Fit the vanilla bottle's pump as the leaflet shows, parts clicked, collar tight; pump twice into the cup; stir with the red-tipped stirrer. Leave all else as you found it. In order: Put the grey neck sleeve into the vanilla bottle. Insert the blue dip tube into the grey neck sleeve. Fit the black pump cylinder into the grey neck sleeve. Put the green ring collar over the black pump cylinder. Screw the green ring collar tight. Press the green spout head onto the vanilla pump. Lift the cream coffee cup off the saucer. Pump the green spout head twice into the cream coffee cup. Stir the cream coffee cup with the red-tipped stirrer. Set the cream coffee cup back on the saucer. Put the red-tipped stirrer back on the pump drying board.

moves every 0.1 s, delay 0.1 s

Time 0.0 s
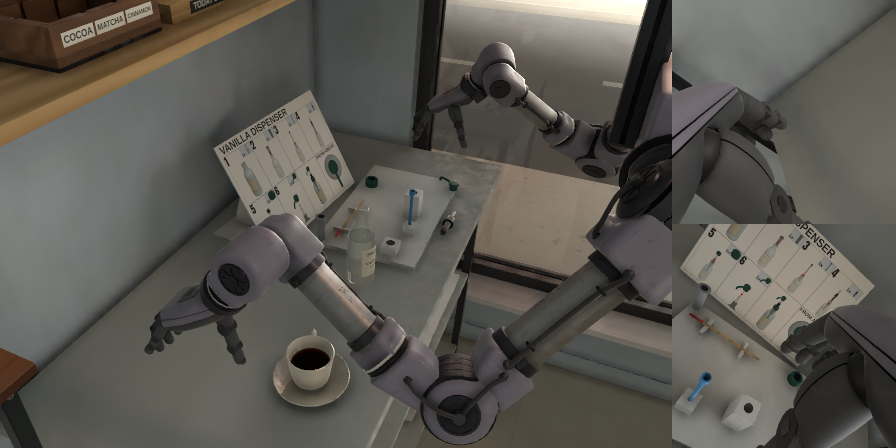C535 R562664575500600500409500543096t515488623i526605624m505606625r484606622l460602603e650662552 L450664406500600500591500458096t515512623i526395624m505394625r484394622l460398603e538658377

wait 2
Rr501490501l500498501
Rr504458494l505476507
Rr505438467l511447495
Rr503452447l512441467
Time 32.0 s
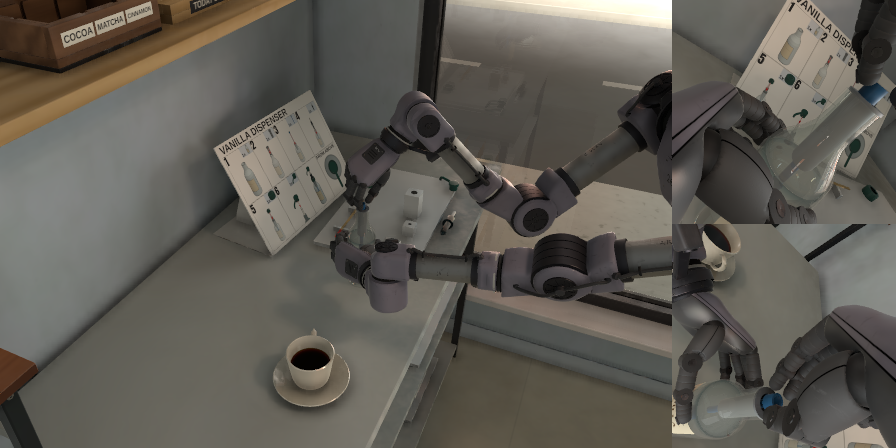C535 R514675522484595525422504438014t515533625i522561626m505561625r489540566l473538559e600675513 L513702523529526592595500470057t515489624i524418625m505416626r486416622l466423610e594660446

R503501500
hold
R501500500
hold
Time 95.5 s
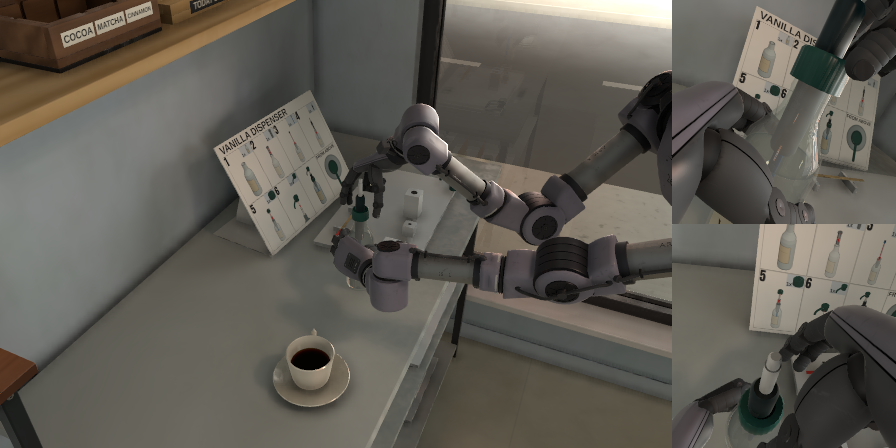C535 R513678524482593468437514577082t515498624i525595625m505595625r489540566l473537560e603677508 L514703523524540588591523465050t516486624i523421625m505421625r486421621l466426609e595662446

R500500499500498500500t500502500i500498500m500498500 Lt500479496i500511499m500505499r499502500
R499500498500492499500t500505500i499494500m500495500 L500501499t500493499i500503500m500502500r500501500
R499500497500486498500t500508500i499491500m500491500 Lt500501500i500499500m500499500r500499500
R498499497500482499500t500510500i499490500m500490500 Ll500499500
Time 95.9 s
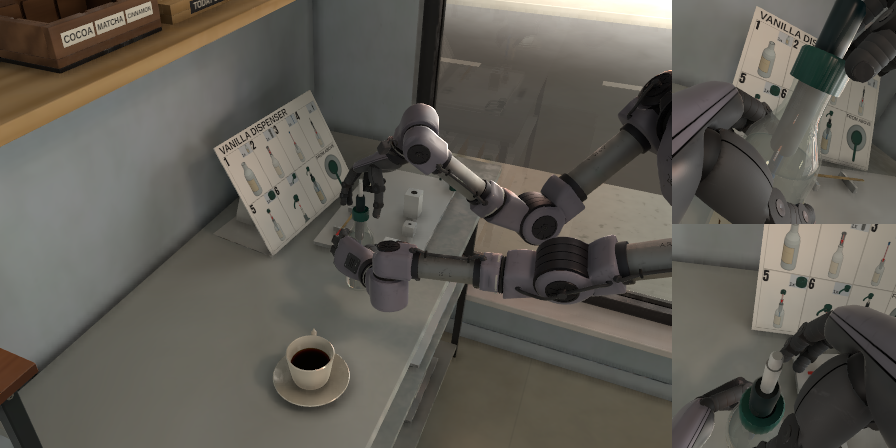C535 R513679524485593467432515572074t515502624i524590625m505592625r489540566l473537560e602676510 L514703523524541588591523465051t516487624i523420625m505421625r486421622l466426609e595662447

R498500496500482500500t500505500i499494500m500495500 L500500499i500499500m500499500r500499500l500498500
R499500496499482500500t500504500i500496500m500495500 Lt499500500m500499500r500498500
R499500496499482500500t500501500i500499500m500499500 L500500499500500499500t499502500i500497500m500497500r500496500l499497500
R498500497500482500500t500506500i500497500m500497500r500500499l500501499 L500500498501499497500t499506500i501493501m500494500r499493500l499494500
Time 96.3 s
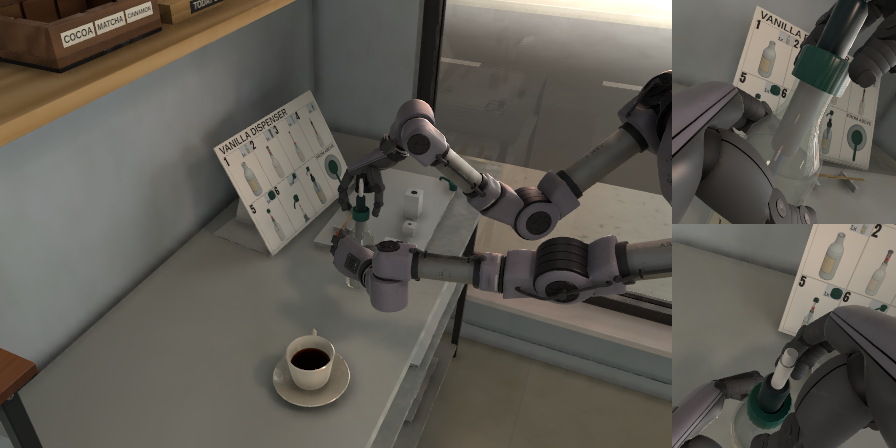C535 R512678522495593464416516552058t515510624i524582625m505583625r489540566l473537560e601676515 L514703523524541588591523465055t516489624i524419625m505419625r486419622l466424609e595662446

R498500496500482500500t500501500i500499500m500499500r500501500 L500499498502499496500t499510500i501490501m500491500r499491500l498489500
R499500497500482500500t500502500i500498500m500498500r500501500 L500499498502499494500t500510500i501490500m500489500r499490500l498489499
R499500498499481500500i500501500m500499500r500500501l500500501 L498499497502499492500t500509500i501492500m500490500r499491500l498491498
R498500499499482500500r500499500 L497499495503498489500t500505500l499494498
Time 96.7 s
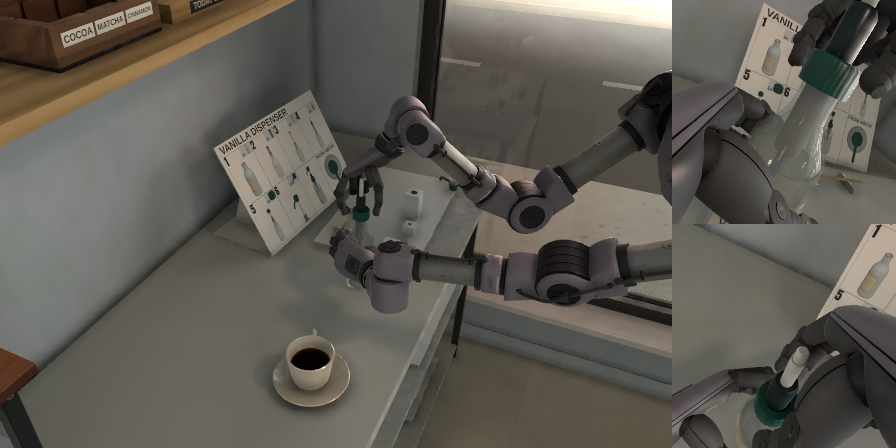C535 R512679520505593464405516528054t515512624i524580625m505581625r489541566l473538559e599675520 L514703522525537589593517467077t515499625i525407625m505408625r485407622l463411609e595663446

R499500499500482501500i500501500 L497499495504498488500t500502500l499496499
R499500499500482501500 L499500495504498489500l499497499
R499500499499483500500 L499499495503498490500
R500499501499489500500 L499500498502499494500
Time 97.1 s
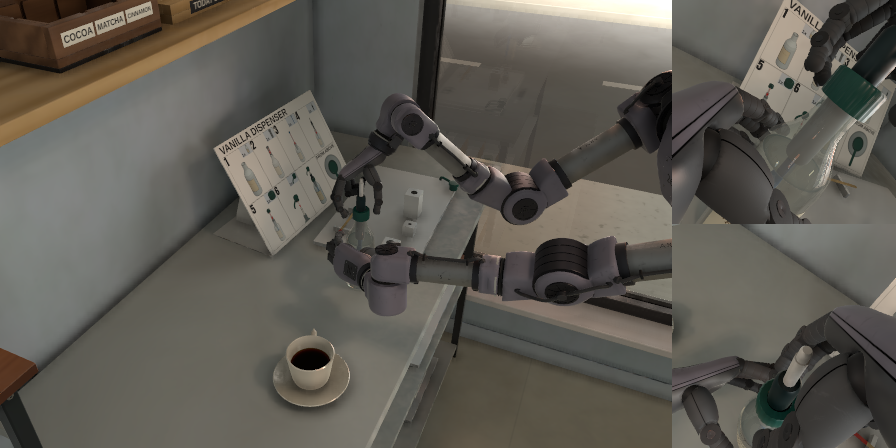C535 R512679520514593466401515501054t515513624i524581625m505581625r489540566l473538560e597672525 L513702520528528592595503470084t515503624i525403626m505404625r485404622l462405607e595663445

R500500501500496500500
hold
hold
Lt500499500i500501500m500502500r500502500l500501501
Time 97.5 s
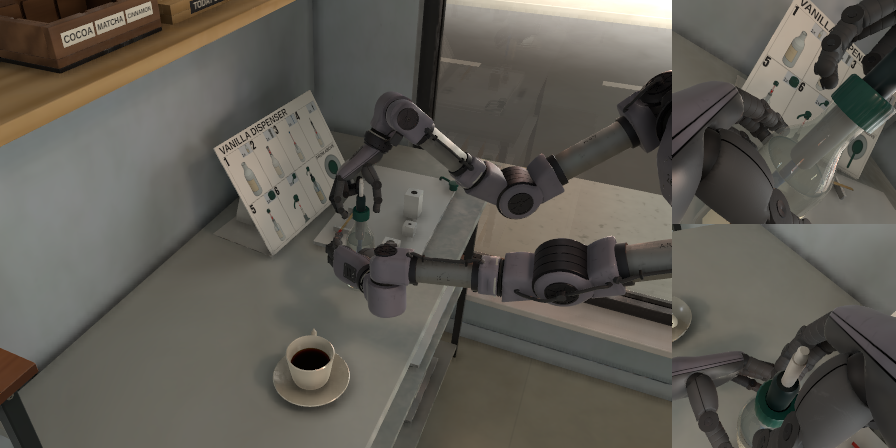C535 R512679520516593467401515495054t515513624i524581625m505581625r489540566l473538560e596672526 L512702520529526592595500470084t515503624i525403626m505404625r485404622l462405607e594661445

Lt500495500i500504500m500505500r500505500l501504502
Lm500505500l501503501
Lt500496500i500504500m500505500r500505500l501503501
Lt500496500i500504500m500505500r500505500l501503501
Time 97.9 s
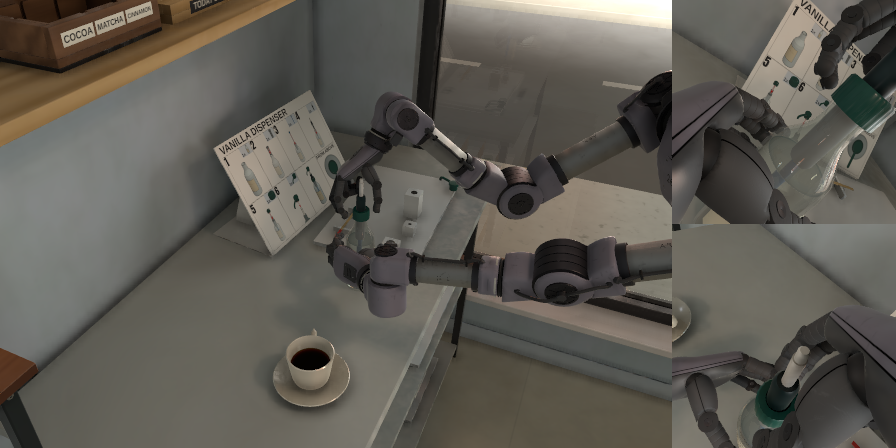C535 R512679520516593467401515495054t515513624i524581625m505581625r489540566l473538560e596672526 L512702520529526592595500470075t515498625i525407626m505409625r485408622l463410609e594661445

Lt500496500i500504500m500505500r500505500l501504500
Lt500496500i500504500m500505500r500505500l501504500
Lt500496500i500504500m500505500r500505500l500502499
Lt500496500i500504500m500505500r500505500
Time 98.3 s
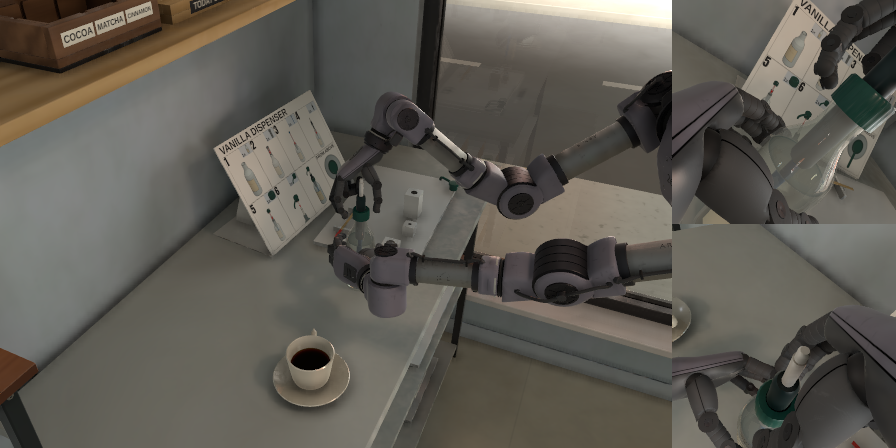C535 R512679520516593467401515495054t515513624i524581625m505581625r489540566l473538560e596672526 L512702520529526592595500470065t515494625i524412626m505415625r486414622l465419611e594661445

Lt500496500i500504500m500500499r500499500
L501500499500500499500t500501500i500504500m500499500r500499500l500502499
Li500504500l501505500
Lt500494500i500503500m500503500r500501500l501503500
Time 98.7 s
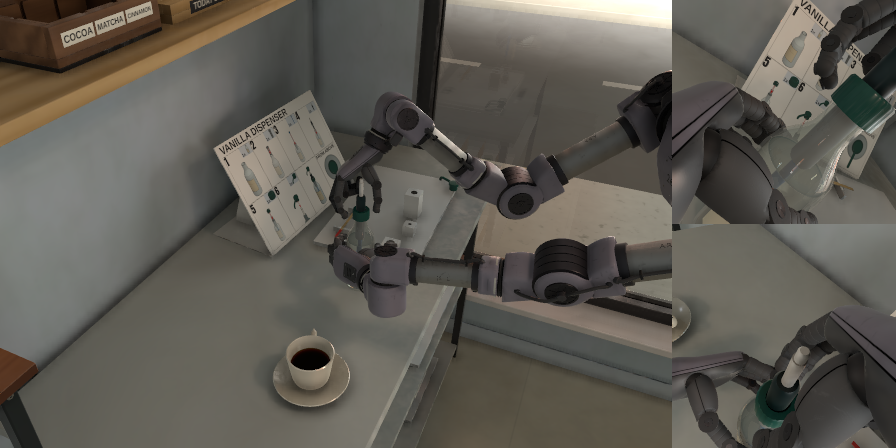C535 R512679520516593467401515495054t515513624i524581625m505581625r489540566l473538560e596672526 L513702520529526592596500470063t515493625i524416626m505414625r486414622l465419609e595662445

L500500500t501479498i499509499m500506499r500503500
Lt502467494i499516498m500509498r500504500
Lt502466493i499518497m500510498r500505500l500502500
Lt502465492i498520497m500513498l500504500
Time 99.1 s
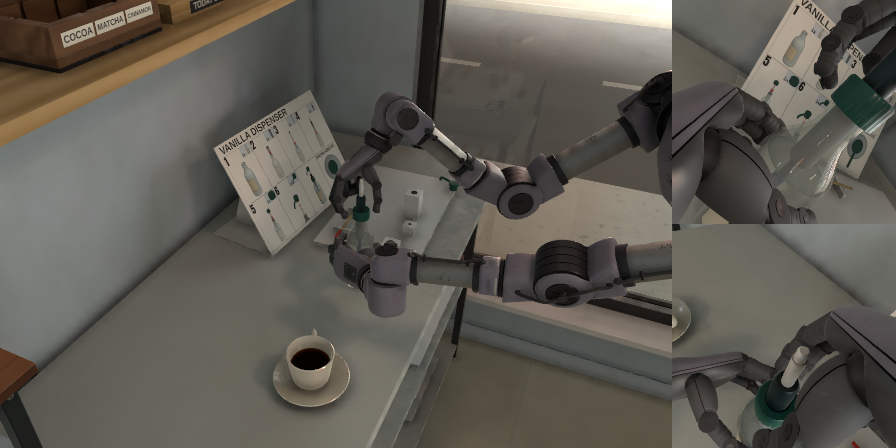C535 R512679520516593467401515495054t515513624i524581625m505581625r489540566l473538560e596672526 L513702520529526592595500470058t515489624i524417625m505416625r486414622l465420609e595662445

Li498521497r500506500
Ll500504500
Ll500504500
hold
Rt500502500i500498500m500498500
R500500499t500505500i500495500m500495500
Rm500495500
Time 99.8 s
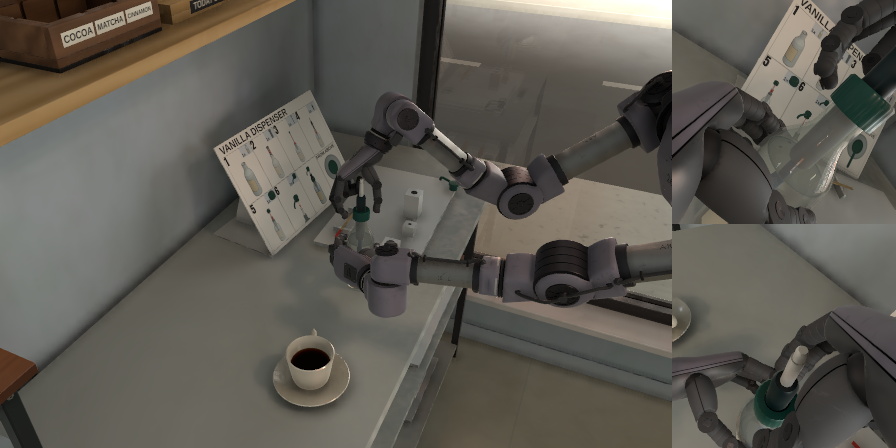C535 R512679520516593467401515495051t515514624i524580625m505580625r489540566l473538560e596672526 L513702520529526592595500470057t515490624i524418625m505417625r486415622l465422609e595662445

R500500499t500504500i500495500m500495500
Rt500504500i500495500m500495500
Rt500504500i500495500m500495500
Rt500504500i500495500m500495500
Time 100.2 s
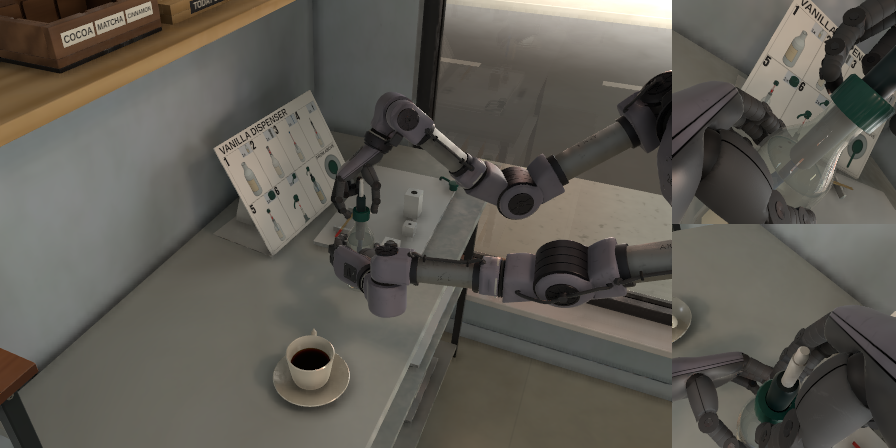C535 R512679520516593467401515495039t515519624i523573625m505573625r489540566l473538560e596672525 L513702520529526592595500470057t515490624i524418625m505417625r486415622l465422609e594662445

Rt500504500i500495500m500495500
Rt500499500i500495500m500495500
Ri500495500m500500499
Rt500509498i500498499m500497498l500500499
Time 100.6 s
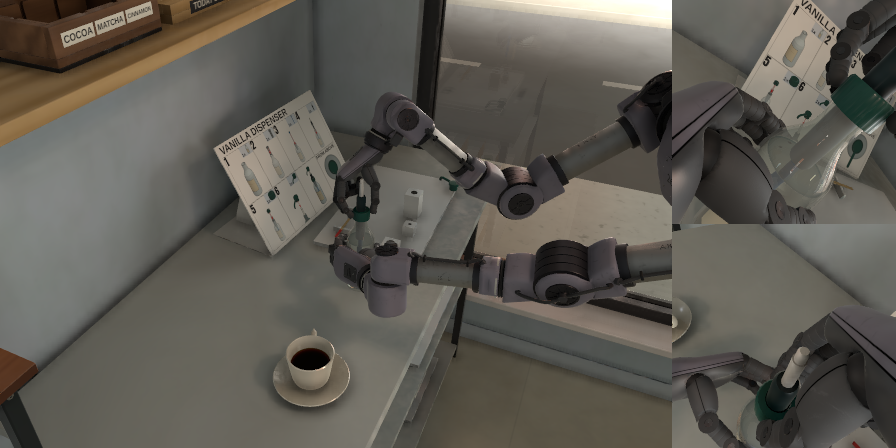C535 R512679520516593467401515495034t515519625i522568626m505569625r489540566l473538560e596672525 L513702520529526592595500470057t515490624i524418625m505417625r486416622l465422609e595662445

Rt501523495i499493498m500492497r500500498l500500497
Rt502526493i499490497m500489497r500500497
Rr500500497l500500497
Ri499489497m500488496r500500497
R500500500500501500500r500500497l500500498
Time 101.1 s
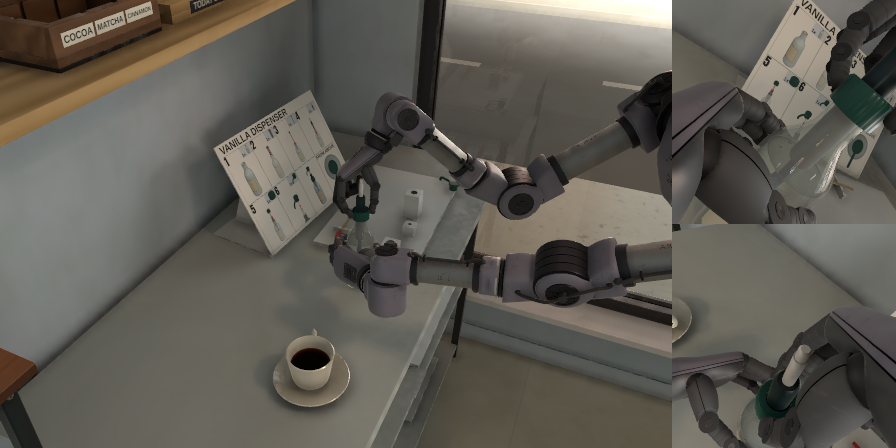C535 R512679520516593467401515495031t515523624i522568625m505568625r489540563l473538556e596672525 L512702520529526592596500470057t515490624i524418625m505417625r486416622l465422609e594662445

R501500500500508500500r500500497l500500498
R501500500500515500500 Lt503464492i499519497m500511498l499503500
R501500500500519499500t504526492i499487496m500486495r500501497l500501498
R501500501500518499500t506529491i499486496m500485494l500501498
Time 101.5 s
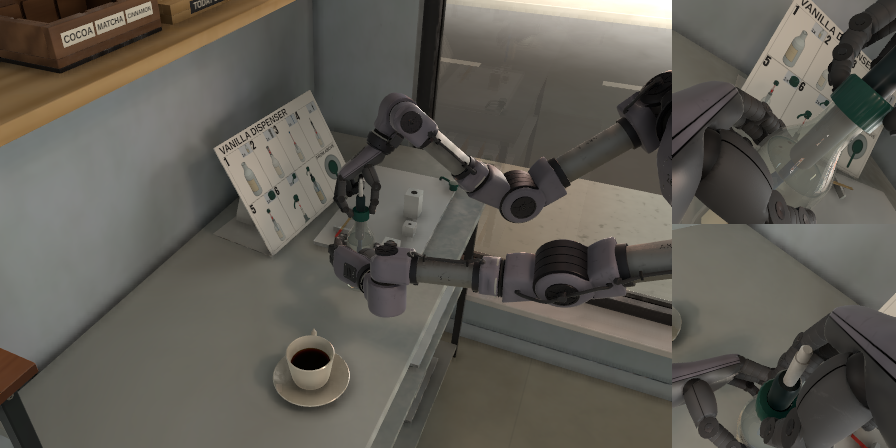C535 R512679520511593465401515509030t512523624i522568625m505569625r489540559l473538554e598674522 L513702520529526592595500470057t515489624i524418625m505417625r486415622l465422609e594662445

R501500501500512500500t508532489i499485495m500483493r500501498l500501498 Ll499503501
Rt510532489r500501499l500501498 L500500500500499500500
Rt511532489r500501499 Lm500512498r500505499l500504500
Rt512532489r500501499l500501499 Lt504465493l499503500
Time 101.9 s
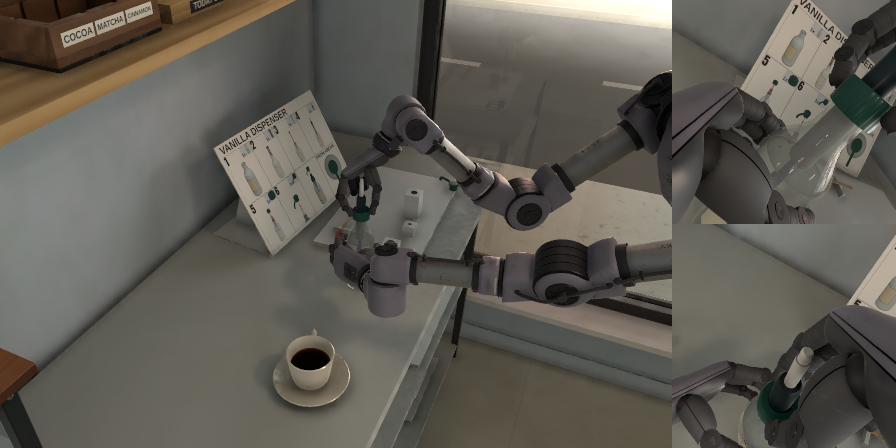C535 R512678520506593463404515522030t510523624i522567625m505569625r488541557l472539551e599675520 L513702520529526592595500470057t515489624i524418625m505416625r486415622l465421609e595663445

R500501501500502499500 Ll499503500
R500501501500510499500 Ll499504500
R500502502501516500500 Ll499504500
R500502501501513500500t512533488r500501500 Lt504466493r500506500l499505500
